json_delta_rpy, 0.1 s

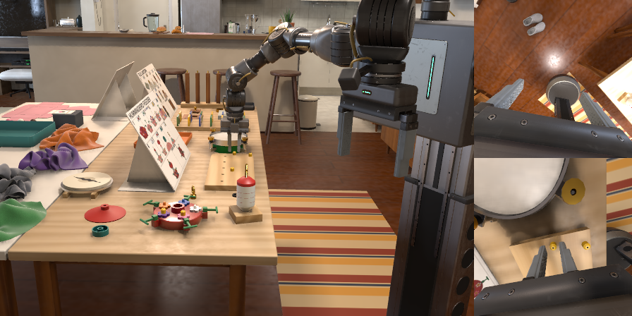R 147 -764 46, 0 0 -100, -84 54 0, 25. L 543 295 369, 0 0 -100, 0 -100 0, 110. Base. Camera 1104 792 597, -50 -81 -31, -85 52 2

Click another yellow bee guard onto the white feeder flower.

{"right": {"position": {"x": 0.1, "y": 0.1, "z": -2.5}}}
